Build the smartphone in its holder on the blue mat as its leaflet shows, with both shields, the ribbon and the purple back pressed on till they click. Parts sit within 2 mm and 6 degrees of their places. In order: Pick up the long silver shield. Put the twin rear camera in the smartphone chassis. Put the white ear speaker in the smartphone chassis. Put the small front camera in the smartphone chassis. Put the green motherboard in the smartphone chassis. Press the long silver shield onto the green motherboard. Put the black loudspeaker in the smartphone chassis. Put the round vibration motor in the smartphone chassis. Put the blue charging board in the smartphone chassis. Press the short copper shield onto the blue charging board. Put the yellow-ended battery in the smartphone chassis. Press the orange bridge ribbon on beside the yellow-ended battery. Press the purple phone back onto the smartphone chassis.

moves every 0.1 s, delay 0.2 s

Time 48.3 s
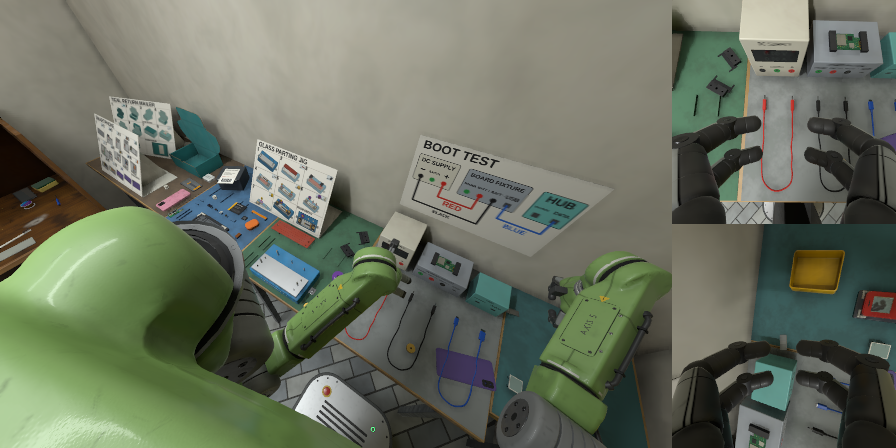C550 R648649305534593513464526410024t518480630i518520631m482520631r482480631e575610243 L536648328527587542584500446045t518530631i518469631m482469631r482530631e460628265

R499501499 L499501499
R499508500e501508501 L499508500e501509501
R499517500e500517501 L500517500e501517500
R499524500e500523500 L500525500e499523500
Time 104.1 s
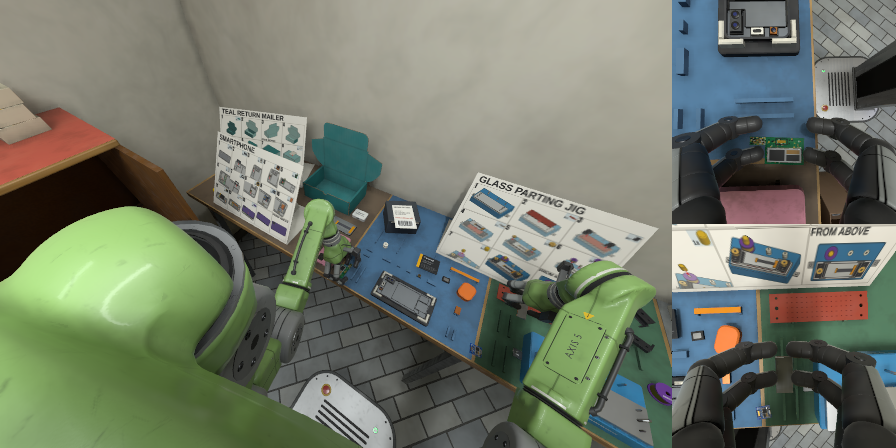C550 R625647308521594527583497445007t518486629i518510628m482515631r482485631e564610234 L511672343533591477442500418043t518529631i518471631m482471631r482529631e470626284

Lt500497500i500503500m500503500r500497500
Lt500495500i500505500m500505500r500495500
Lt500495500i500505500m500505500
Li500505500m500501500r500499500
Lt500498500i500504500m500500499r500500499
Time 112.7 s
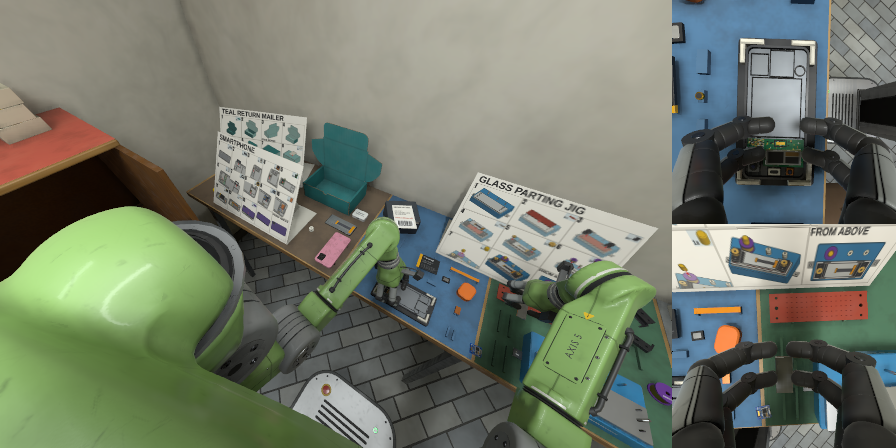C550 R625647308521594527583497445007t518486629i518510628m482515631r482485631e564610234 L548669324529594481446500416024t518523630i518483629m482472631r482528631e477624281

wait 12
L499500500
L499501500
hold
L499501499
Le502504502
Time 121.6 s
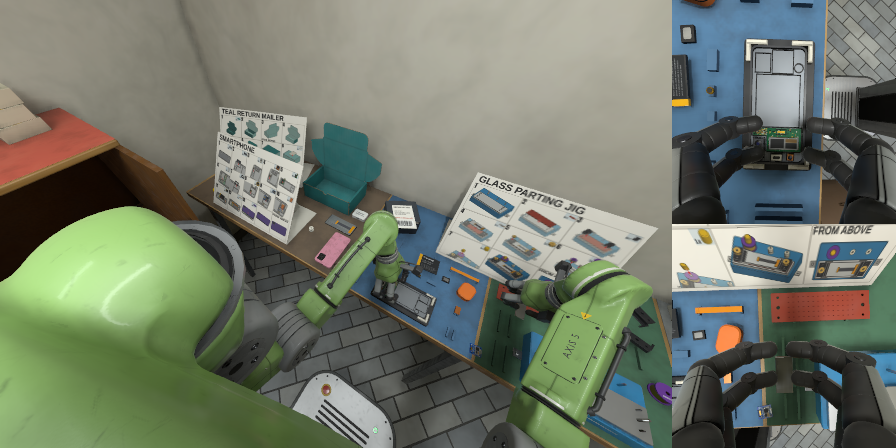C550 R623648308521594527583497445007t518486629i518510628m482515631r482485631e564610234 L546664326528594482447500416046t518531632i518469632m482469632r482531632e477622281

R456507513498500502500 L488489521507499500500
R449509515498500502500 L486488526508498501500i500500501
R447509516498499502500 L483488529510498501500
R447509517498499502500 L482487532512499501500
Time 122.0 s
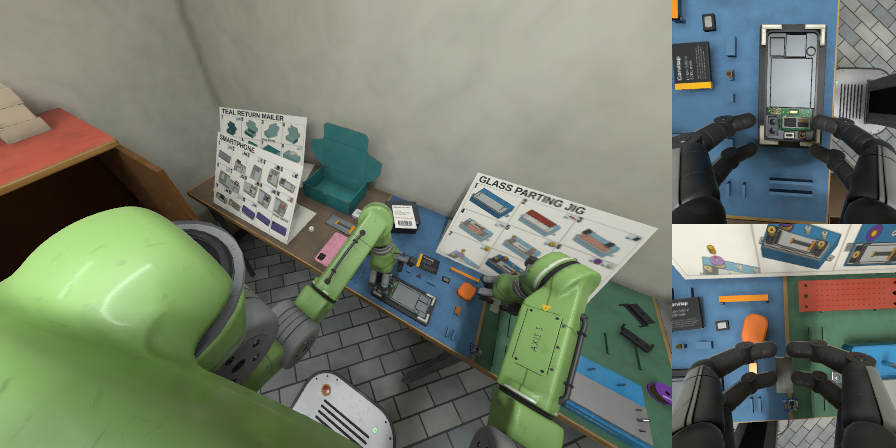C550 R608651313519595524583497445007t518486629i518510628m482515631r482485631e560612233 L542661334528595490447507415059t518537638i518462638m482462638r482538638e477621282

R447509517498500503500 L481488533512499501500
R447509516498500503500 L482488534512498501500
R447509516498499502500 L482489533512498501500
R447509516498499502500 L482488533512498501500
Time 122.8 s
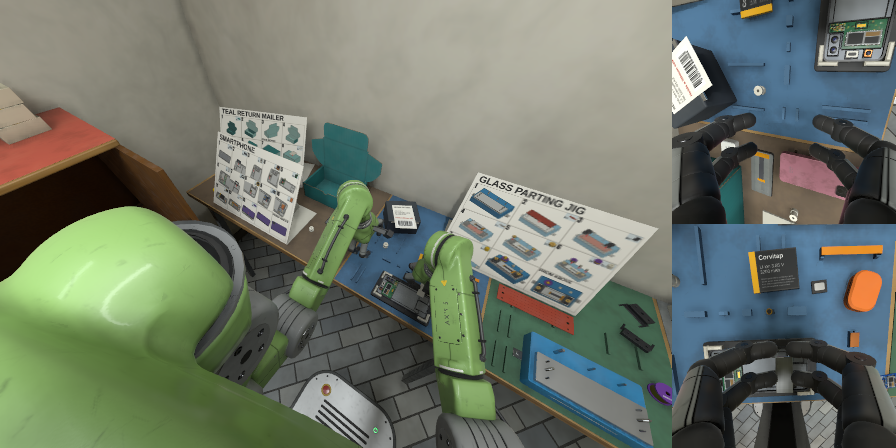C550 R565659327514597518584498445007t518486629i518510628m482515631r482485631e551614239 L527651362526594522451532419059t518537638i518463638m482462638r482538638e477623287

R464517510499499503500 L488492521507499501500
R475517507 L491493516506499500500
R486516503500500501500 L493494511505499500500
R493513501 L496495506
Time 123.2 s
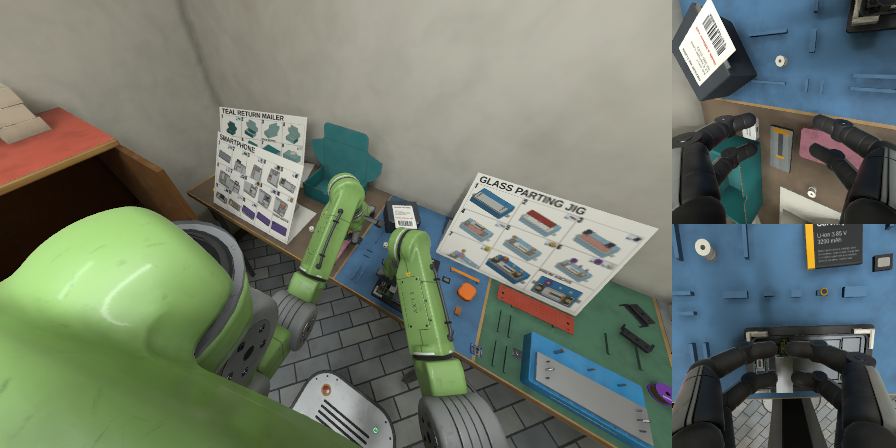C550 R548665332512598516584498446007t518486629i518510628m482515631r482485631e547615245 L522648373524591533451541423059t518537638i518463638m482462638r482538638e477624289

R498507499 L498497502502500501500
R500502499
hold
hold
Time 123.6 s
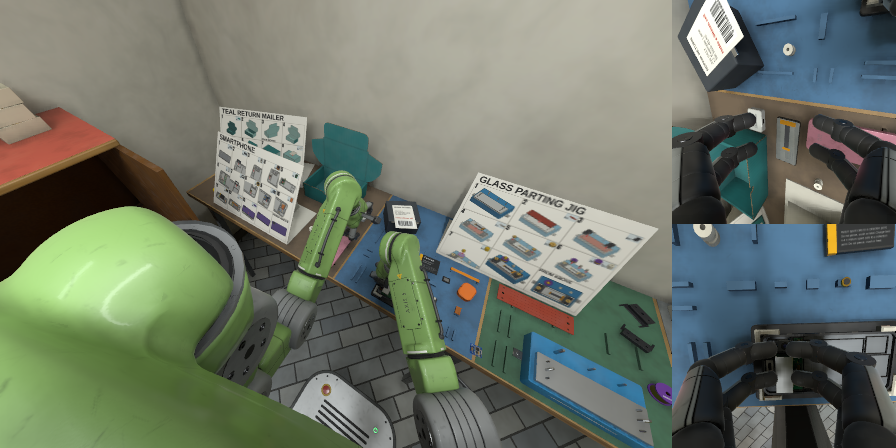C550 R545669333512598515584498446007t518486629i518510628m482515631r482485631e546617247 L520646376524590536452543424059t518537638i518463638m482462638r482538638e476624290

L500499499
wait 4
R501499499 L502499498
hold
hold
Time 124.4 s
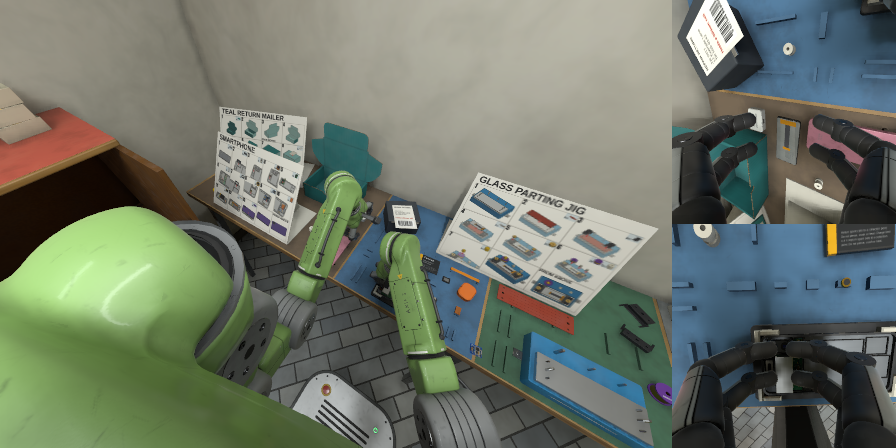C550 R545670333512598516584498446007t518486629i518510628m482515631r482485631e546617247 L520646376524590537452544424059t518537638i518463638m482462638r482538638e476624290

hold
R501501498
R502501498
R502501498
R501501499
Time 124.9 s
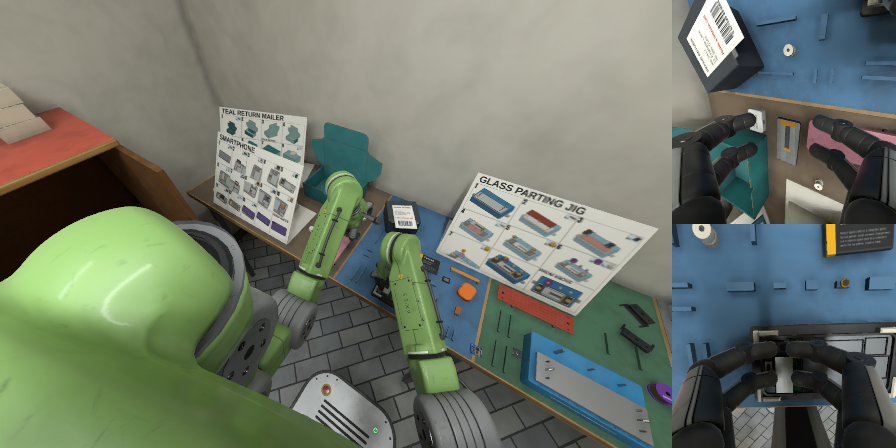C550 R546670333512598516584498446007t518486629i518510628m482515631r482485631e546617247 L520646376524590537451544424059t518537638i518463638m482462638r482538638e476624290

R500501499500499500500
hold
R500500499t500499501i500502501m500497498r500503498
Rt500497501i500505502m500500499r500500499
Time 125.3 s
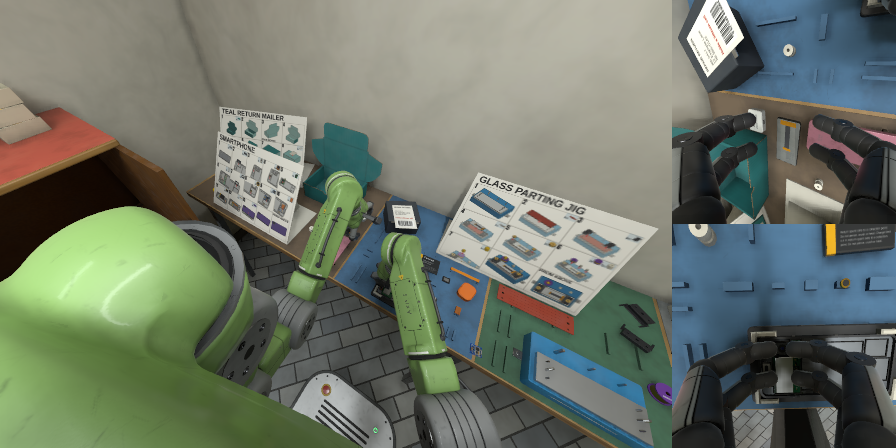C550 R546670333512598516585498447007t518486629i518510628m482515631r482485631e546617246 L520646376524590537451544424059t518537638i518463638m482462638r482538638e476624290

Rt500496501i500508502m500503499r500497500
Rt500497501i500507502m500503500
Rt500498501r500497501
hold
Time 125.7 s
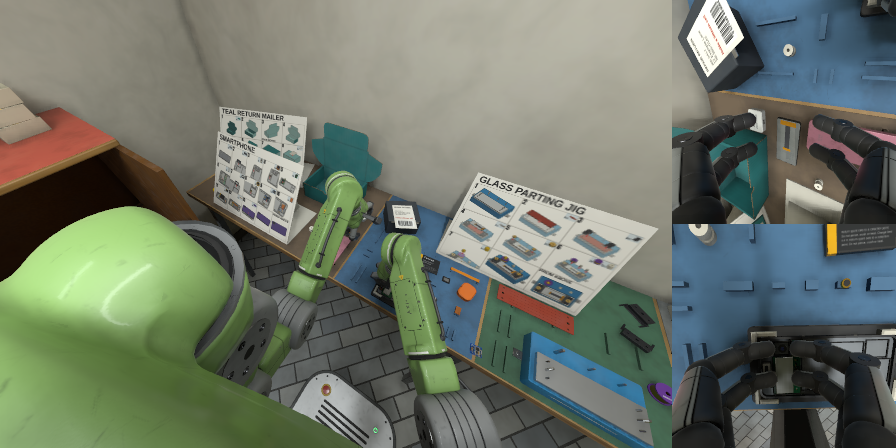C550 R546670333512598516585498447017t518483630i518516630m482517630r482483630e546618246 L520646376524590537451543424059t518537638i518463638m482462638r482538638e476624290

R500496498
R500493498
R499491498
R499491497
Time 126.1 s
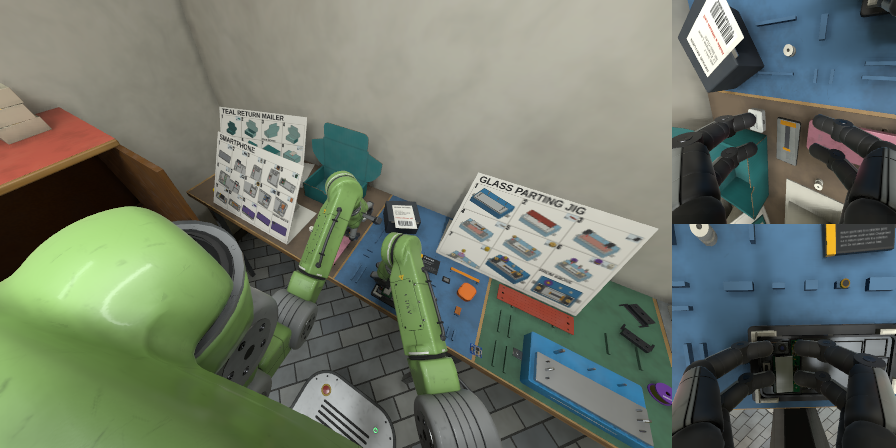C550 R546670332512598516585498447020t518482631i518518631m482518630r482482631e546617246 L520646376524590537451543424059t518537638i518463638m482462638r482538638e476624290

hold
hold
hold
hold
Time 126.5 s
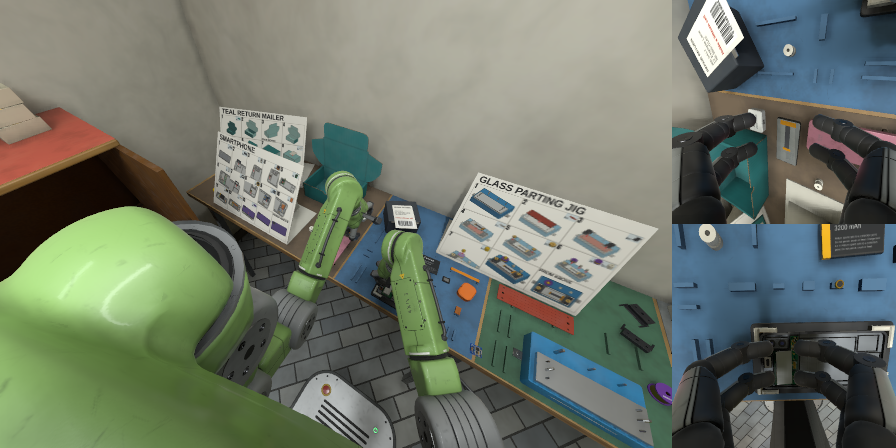C550 R546667332512598516585498447020t518482631i518518631m482518630r482482631e546616246 L520646376524590537451544424059t518537638i518463638m482462638r482538638e476624290

R500499499
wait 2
R500503500t500499500i500501500m500501500r500499500
R501507500
R502508500
R502507500
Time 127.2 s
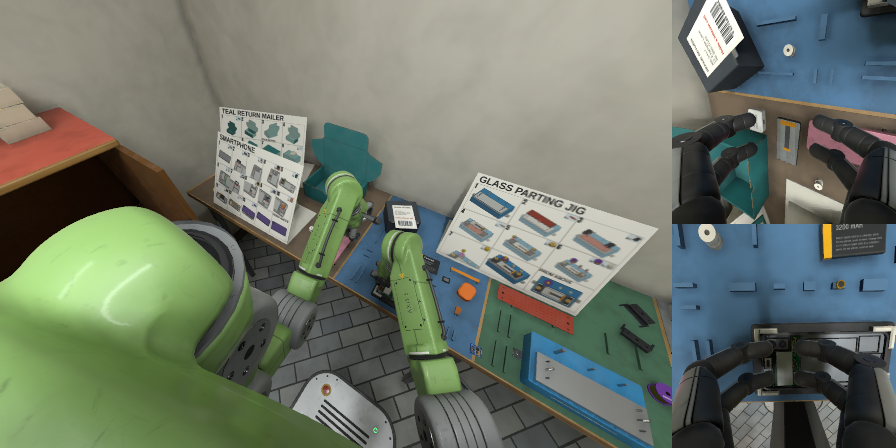C550 R546668332512598516585498447021t518481631i518519631m482519631r482481631e546617246 L520646376524590537451544424059t518537638i518463638m482462638r482538638e476624290

hold
R500501499
hold
Rt500505500i500495500m500495500r500505500
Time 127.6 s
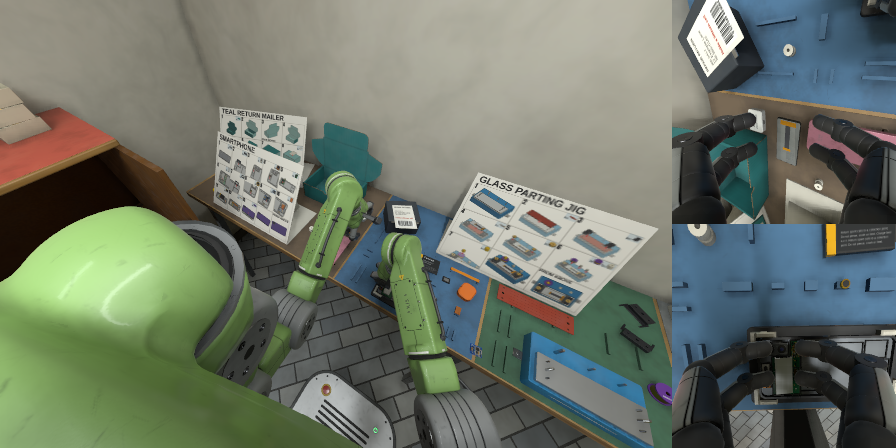C550 R546670333512598516585498447022t518481631i518519631m482519631r482481631e546618246 L520646376524590537451543424059t518537638i518463638m482462638r482538638e476624290

hold
Rt500505500i500495500m500495500r500505500
Rt500499500i500499500m500499500r500501500 L500499499
Rt500500499i500497498m500496498r500504498
Rt500501498i500496497m500495497r500505497
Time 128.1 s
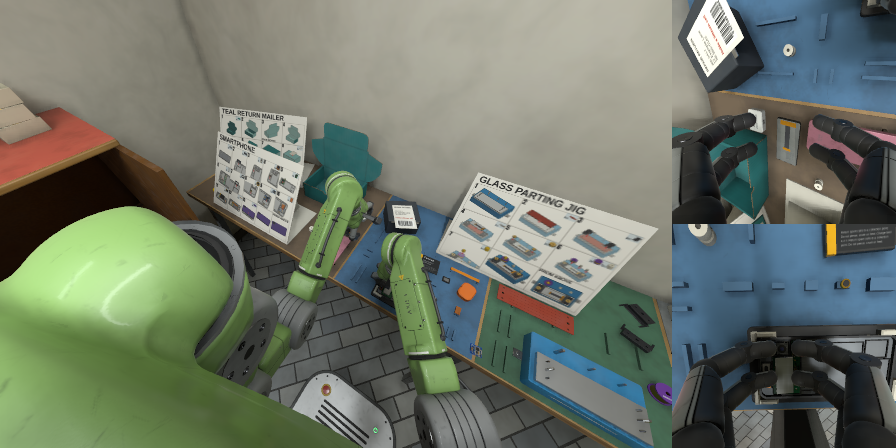C550 R546670333512598516585498447013t518486631i518515631m482515631r482485631e546618246 L520646376524590537451543424059t518537638i518463638m482462638r482538638e476624290

Rt500503499i500495498m500494497r500506497
Rt500502499
hold
hold
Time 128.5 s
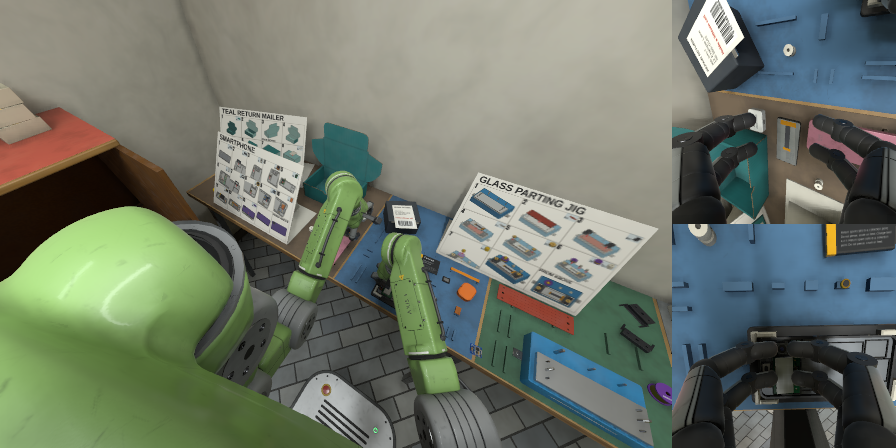C550 R546670333512598516585498447006t518488629i518510628m482515631r482485631e546618246 L520646376524590537451544424059t518537638i518463638m482462638r482538638e476624290

R499499499
hold
R499499499
hold
hold
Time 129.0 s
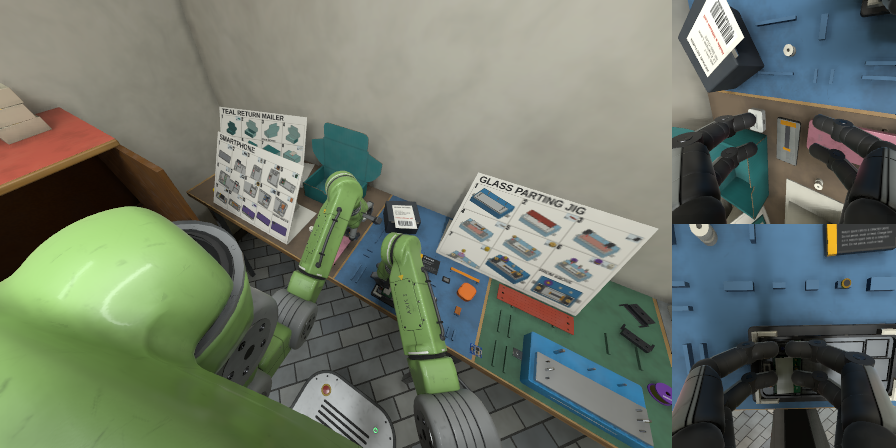C550 R546670333512598516585498447005t518488629i518509628m482515631r482485631e546618247 L520646376524590537451543424059t518537638i518463638m482462638r482538638e476624290

hold
Ri500501500m500495497r500505497
R500500499t500497501i500504501m500498498r500502498
Rt500495502i500508502m500501500r500498500
Rt500495502i500508502m500503500r500497500
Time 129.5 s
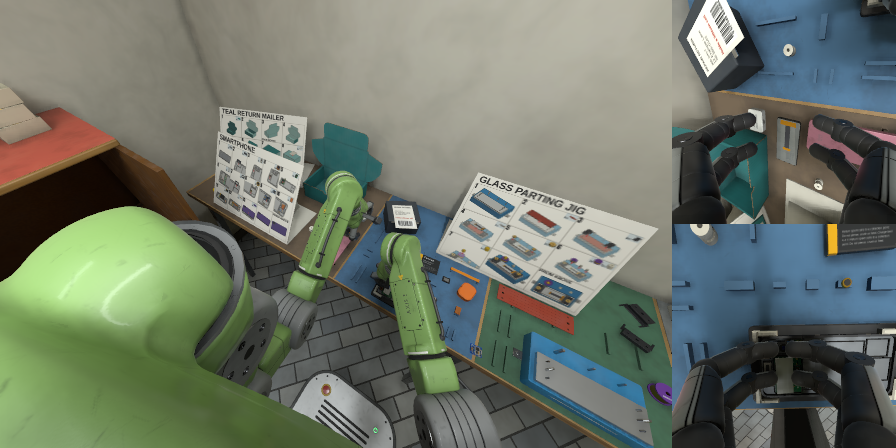C550 R546670333512598516585498447007t518487629i518510629m482515631r482485631e546618247 L520646376524590537451544424059t518537638i518463638m482462638r482538638e477624290

Rr500496500
Rr500498500
hold
hold
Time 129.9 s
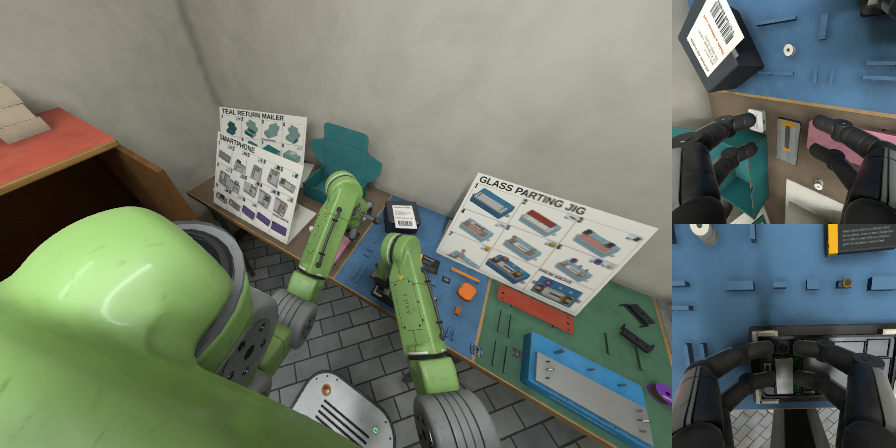C550 R546670333512598516585498447019t518483631i518517630m482518631r482482630e546618246 L520646376524590537451543424059t518537638i518463638m482462638r482538638e476624290

R500497499
R500494498
R499492498
R499491497
R499493497500501500500
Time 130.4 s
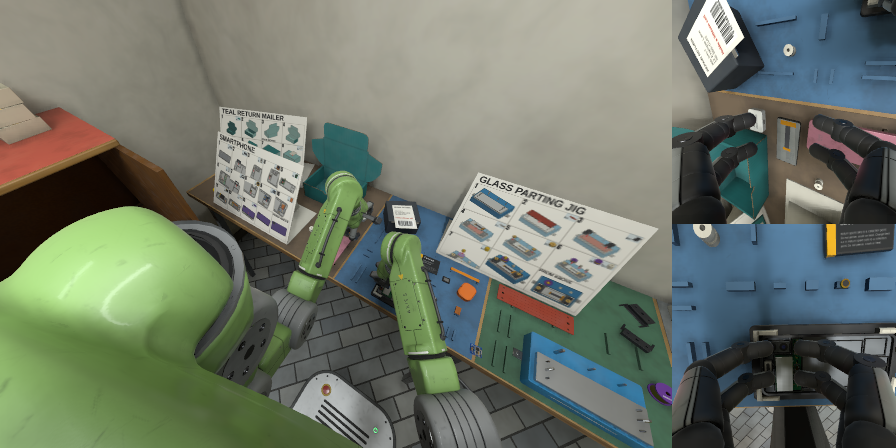C550 R545669332512598516585499447019t518482631i518518630m482518631r482482630e546617246 L520646376524590537451543424059t518537638i518463638m482462638r482538638e476624290

hold
hold
hold
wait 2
R501503500t500506500i500495500m500495500r500505500
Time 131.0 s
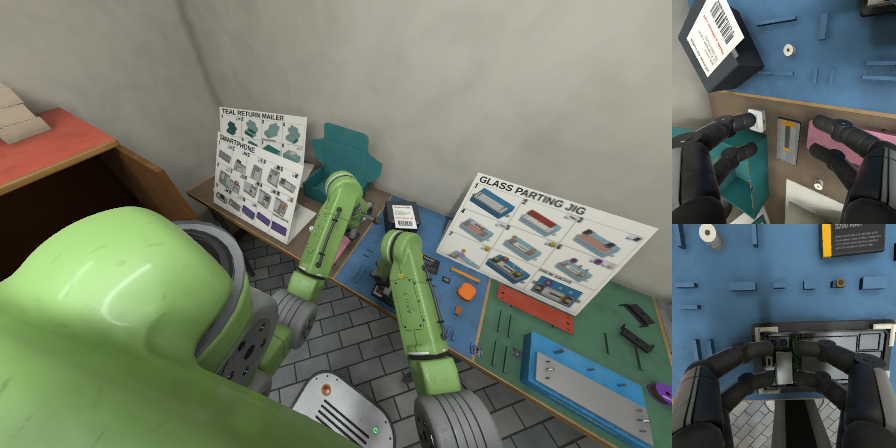C550 R545667332512598515584498446019t518482631i518518630m482518631r482482630e546616246 L520646376524590537451543424059t518537638i518463638m482462638r482538638e476624290

R502506502
R502507501i500495500m500495500
R501505500t500503500i500496500m500495500r500505500
R500504499t500500499i500497499m500497499r500503499
R500502499t500500499i500498500m500498500r500502500
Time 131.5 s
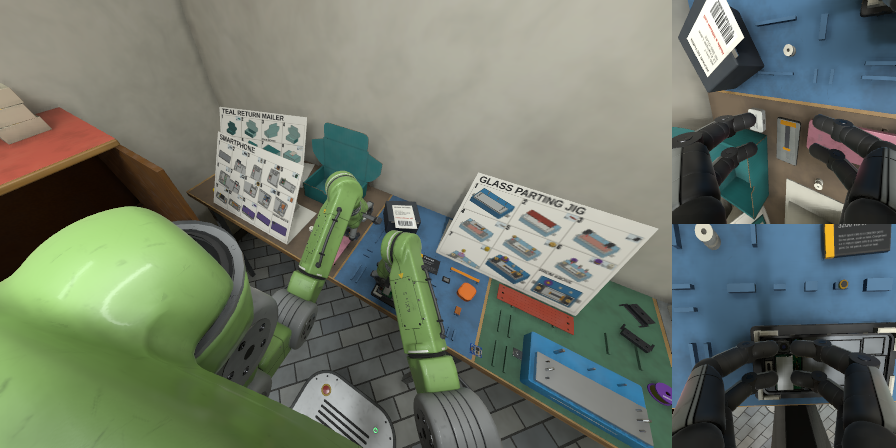C550 R546669333512598515584498446010t518488631i518514630m482514631r482486630e546617247 L520646376524590537451544424059t518537638i518463638m482462638r482538638e476624290

R500502498i500498499m500498499r500501499
R500502499t500502499i500496498m500495498r500504498
R500502499t500503499i500495498r500505498
R500500499
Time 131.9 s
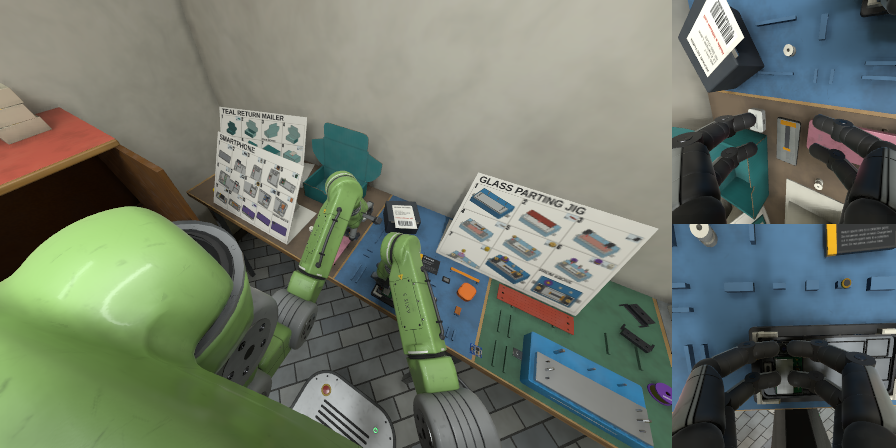C550 R546670333512598516584498446006t518488630i518511630m482511630r482489630e546618247 L520646376524590537451544424059t518537638i518463638m482462638r482538638e476624290

R500496498t500500501i500502502m500503502r500498502
R500491498
R499488497
R499487497
